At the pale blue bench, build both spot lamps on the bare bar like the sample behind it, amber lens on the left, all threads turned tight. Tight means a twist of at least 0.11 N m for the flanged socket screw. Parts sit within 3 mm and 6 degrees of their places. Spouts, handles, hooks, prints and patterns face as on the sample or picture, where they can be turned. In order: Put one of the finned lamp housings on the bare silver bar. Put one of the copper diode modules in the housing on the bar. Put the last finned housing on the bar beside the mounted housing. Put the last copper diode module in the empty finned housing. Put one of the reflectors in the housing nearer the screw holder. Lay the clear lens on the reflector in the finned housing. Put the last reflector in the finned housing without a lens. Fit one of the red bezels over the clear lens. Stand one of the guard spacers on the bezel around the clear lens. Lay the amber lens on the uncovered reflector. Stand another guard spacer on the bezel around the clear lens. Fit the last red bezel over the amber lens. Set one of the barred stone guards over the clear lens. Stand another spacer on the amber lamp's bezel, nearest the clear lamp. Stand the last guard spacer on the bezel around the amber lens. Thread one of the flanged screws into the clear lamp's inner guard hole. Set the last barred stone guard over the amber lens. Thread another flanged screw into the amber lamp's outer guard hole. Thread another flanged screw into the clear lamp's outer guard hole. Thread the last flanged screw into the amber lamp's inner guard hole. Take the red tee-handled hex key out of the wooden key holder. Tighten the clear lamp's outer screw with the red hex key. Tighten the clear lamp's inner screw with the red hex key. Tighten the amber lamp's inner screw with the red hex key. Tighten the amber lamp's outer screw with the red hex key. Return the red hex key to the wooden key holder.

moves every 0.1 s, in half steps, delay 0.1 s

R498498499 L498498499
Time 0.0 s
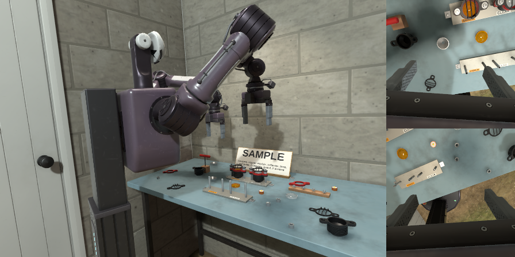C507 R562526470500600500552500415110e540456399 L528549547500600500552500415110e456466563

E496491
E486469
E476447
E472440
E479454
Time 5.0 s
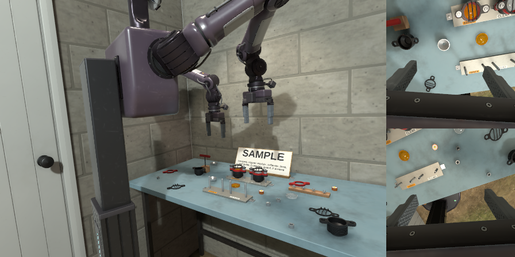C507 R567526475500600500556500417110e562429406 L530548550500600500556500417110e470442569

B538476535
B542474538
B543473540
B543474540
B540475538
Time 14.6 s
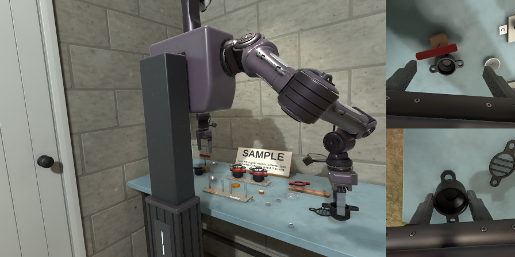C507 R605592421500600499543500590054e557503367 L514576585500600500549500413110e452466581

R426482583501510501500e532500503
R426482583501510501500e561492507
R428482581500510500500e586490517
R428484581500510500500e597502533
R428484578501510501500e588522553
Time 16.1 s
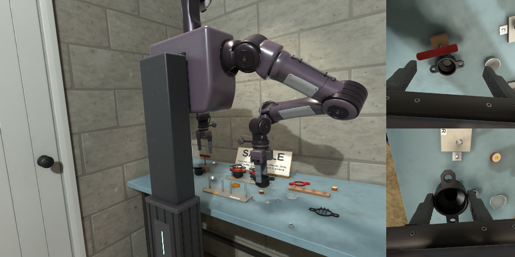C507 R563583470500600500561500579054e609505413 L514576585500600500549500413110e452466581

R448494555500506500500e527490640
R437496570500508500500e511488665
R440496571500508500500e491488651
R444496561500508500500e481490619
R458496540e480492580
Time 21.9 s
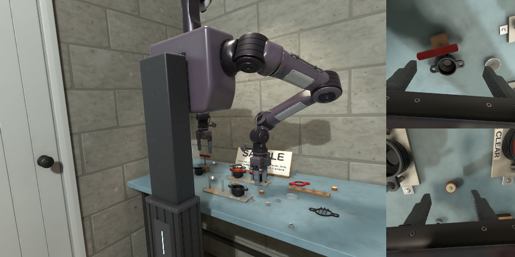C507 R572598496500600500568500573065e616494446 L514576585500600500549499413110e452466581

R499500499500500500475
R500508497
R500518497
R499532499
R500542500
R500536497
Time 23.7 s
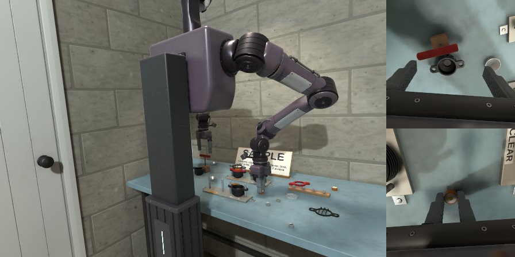C507 R572608497500600500568500573021e613499447 L514576585500600499549499413110e452466581

R500488497
R499472499
R492450497e511476503
R481430493
R464422490
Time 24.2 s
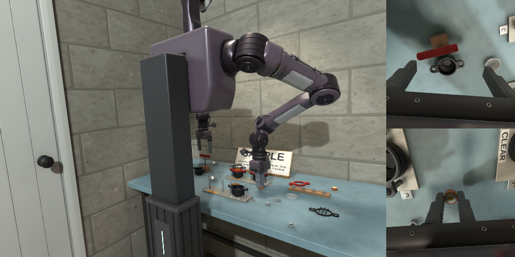C507 R570597496500600500568500573021e615495446 L514576585500600499549499413110e452466581

R445424487
R424442485e489496542
R413464484500498500500e481492568
R419482485e478484580
R436494485e475490565
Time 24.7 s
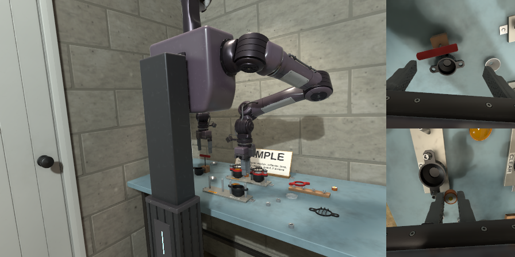C507 R551584493500600500567500574021e612492460 L514576585500600500549500413110e452466581

R455500489e480500540
R474500492e486506518
R489500494
hold
hold
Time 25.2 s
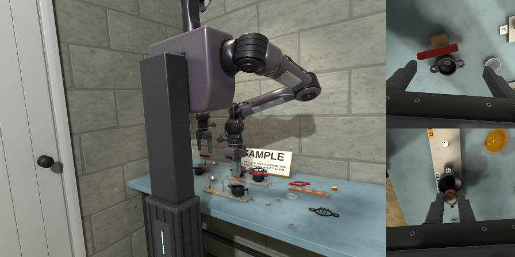C507 R544584491500600500567500574021e609492465 L514576585500600500549500413110e452466581

hold
R500510497
R499522496
R499528496
R500528497
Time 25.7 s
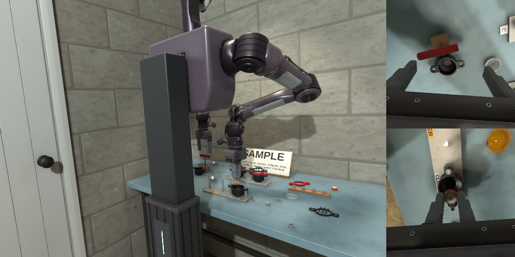C507 R544588491500600500567500574021e608495464 L514576585500600499549499413110e452466581

R500528497
R500528497
R500528497
R500526497
R500522497
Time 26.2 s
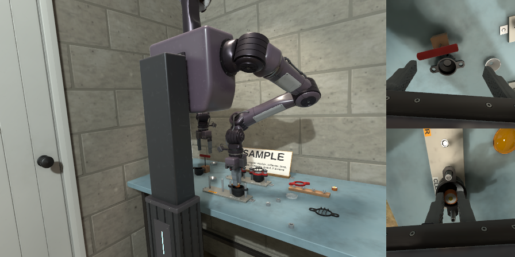C507 R544596491500600500567500574021e607498463 L514576585500600499549499413110e452466581

R499518499
R500516497
R500516497
R500512497
R499506499
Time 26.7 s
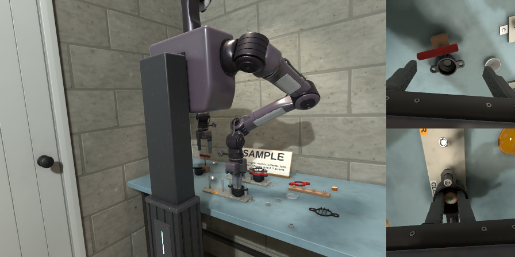C507 R544601491500600500567500574021e606500463 L514576585500600499549499413110e452466581

R499502499
R500500497
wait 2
R500500497500498500510
R500500497500500500503
hold
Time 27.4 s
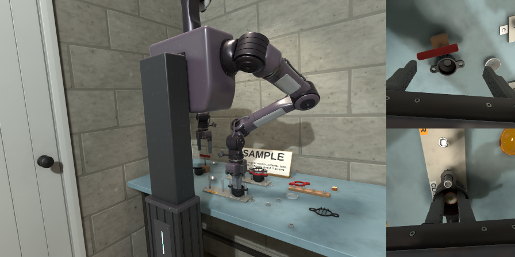C507 R544602491500600500567500574021e606501463 L514576585500600499549499413110e452466581

hold
hold
hold
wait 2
R500498497500498500495 L500498497500500500460
L500498497500500500460
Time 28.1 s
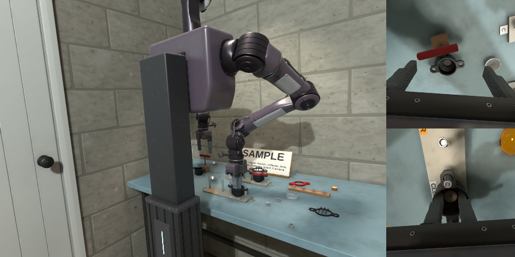C507 R544602491500600500567500574019e606501463 L514576585500600499549499413110e452466581

L500498497500500500460
hold
hold
L500498497501500499463
hold
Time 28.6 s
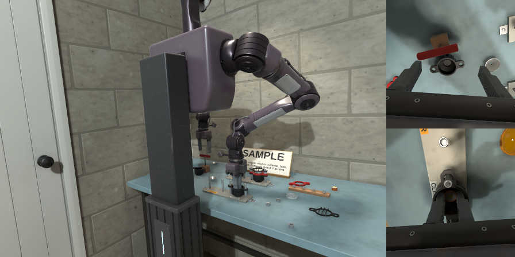C507 R544602491500600500567500574019e606501463 L514576585500600499549499413080e452466581

hold
hold
hold
R500492497
R500478497e504488507 L499498496501502501500
R500460497e508480509 L495498494501506501500
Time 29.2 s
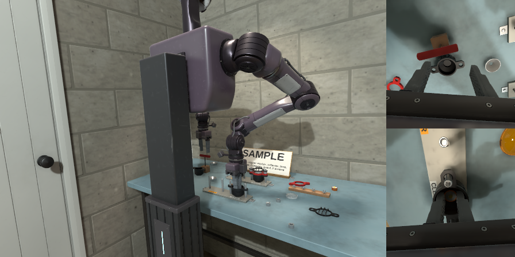C507 R544600491500600500567500574019e606499463 L514576585501600500548500413065e452466581

R500444497e510474508 L490498492500512500500
R506446497 L485498492500520500500
R517464498 L479498489500530500500
R538484498 L474500486500534500500
R564494499 L472500487500536500500e474510492
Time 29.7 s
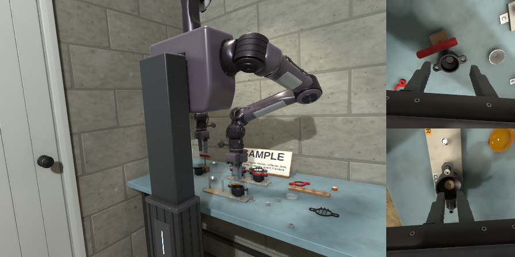C507 R546589491500600500567500575019e611493461 L510576583500600500531500405065e448465580

R588500499 L474506486500536500500
R603500498 L475520487500534500500
R611500497 L479536489501528501500
R611500497 L483554491501520501500e506530500
R612500499e518464446 L492560494501514499500
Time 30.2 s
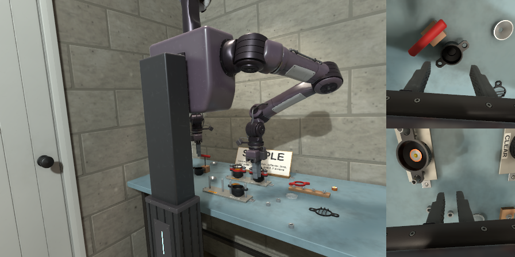C507 R573589491500600500567500574019e620484443 L504582581500600500501500400065e444470579

R610498500e514466455 L494556497
R610498500 L499540499
R611500497 L499524499500500500500
R611498497 L500512497
R609498499
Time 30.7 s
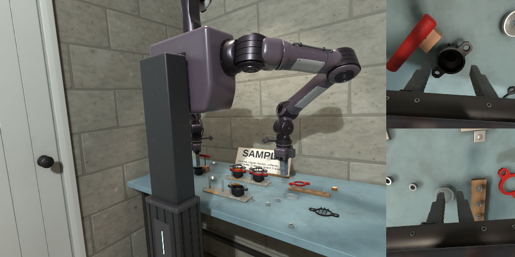C507 R604589491499600500567500574019e622477432 L503594580500600500496500400065e447474579

R609500499
R610500500e501490507
R610504500e500494518
R608512500e498504531
R599522499
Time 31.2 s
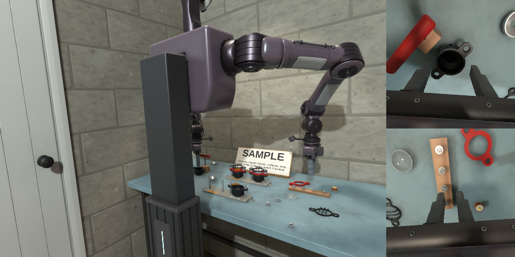C507 R634590492499600500567501574019e623476434 L503595580500600500496500400065e447475579

R589532497
R570534496
R544522498
R521510500
R507502499
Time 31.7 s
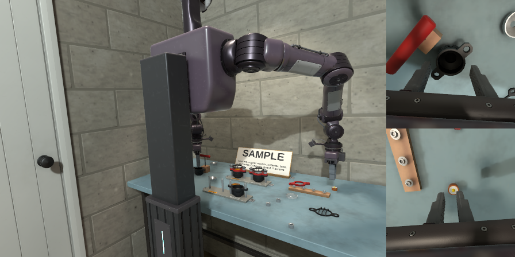C507 R654597492499600500567501575019e621481443 L503595580500600500496500400065e447474579

hold
hold
hold
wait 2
R496498498
hold
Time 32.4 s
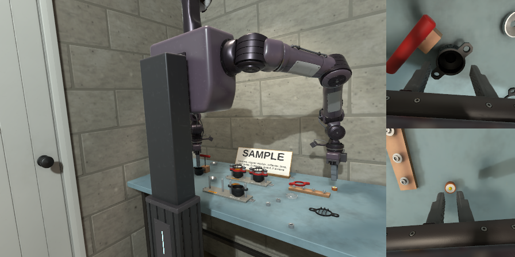C507 R654598492500600500567500574019e621481443 L503595580500600500496500400065e447474579

hold
hold
R499498499501500499521 L499506499
L499514499
L499524499
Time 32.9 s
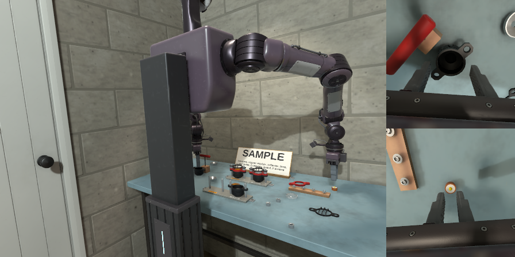C507 R654598492500600500567499574019e621481442 L503596580500600500496500400065e447475579

L500530497
L499526499
L500516500
L499506499
hold
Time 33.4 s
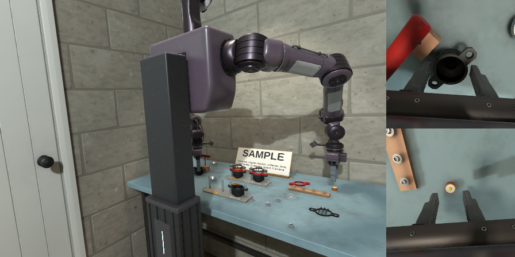C507 R654598492500600501567499574040e621481442 L503602580500600500496500400065e451478579

hold
hold
L499498499500500500485
hold
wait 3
L499500499
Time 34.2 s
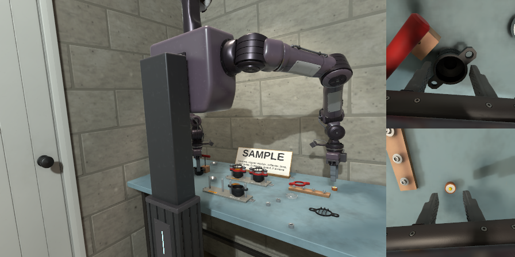C507 R654598492500600501567499574040e621481442 L503602580500600500496500400055e450478579

L499498499
L499486499
L500470500
L499448499
L499434496
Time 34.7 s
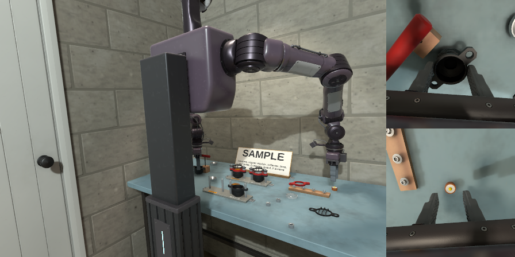C507 R654598492500600500567500574040e621481442 L503598580500600500496500400055e447475579

L502444487
L504464475
L511478452
L518484430500498500500
L522484410e534504507
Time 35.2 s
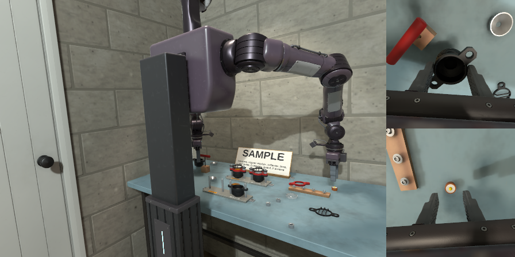C507 R654597492500600501567499574040e621481442 L505587573500600500497500400055e445473579

L524482398500498500500e546504509
L525480394
L525480394
L525484394
L525488394499498499500
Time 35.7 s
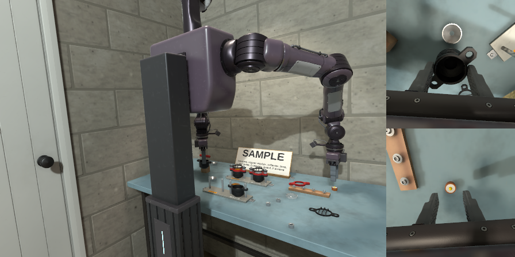C507 R654598492500600501567499574040e621481442 L512582545500600500498500400055e460477581

L525492394e597528491
L524494395499498501500
L522496405
L518498419500498500500
L511498444
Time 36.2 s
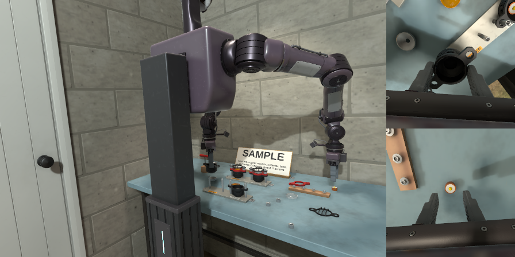C507 R654598492500600501567499574040e621481442 L519580520500600500499500400055e481484577

L505498466
L501500486
L497500497
hold
hold
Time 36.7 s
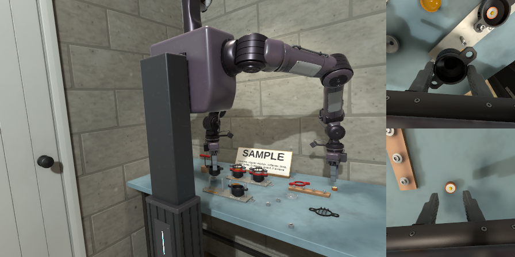C507 R654598492500600501567499574040e621481442 L521581511500600500500500400055e490488573

R496508498 L501512499
R496518498 L503526497
R497532500 L501532499
R500540500 L499532501
R497534500 L497532500e499510496
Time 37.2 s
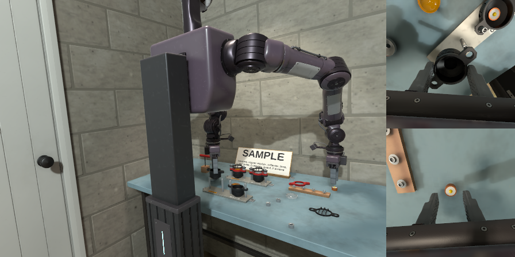C507 R654603492500600501567500574040e619486446 L522586511500600500500500400055e490491572

R496520498 L497530500e502508496
R496508498 L497522500
L497516500
L497518500
L496522498
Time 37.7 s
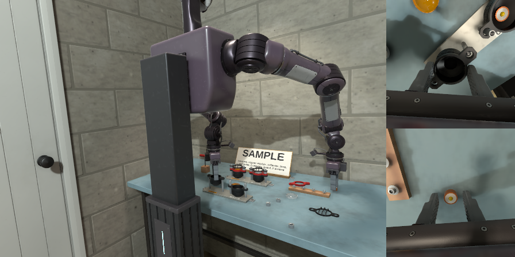C507 R654608492500600501567499574040e618488447 L522594511500600500500500400055e490494571

L497524500
L497522500
L499516499
L499508499
hold
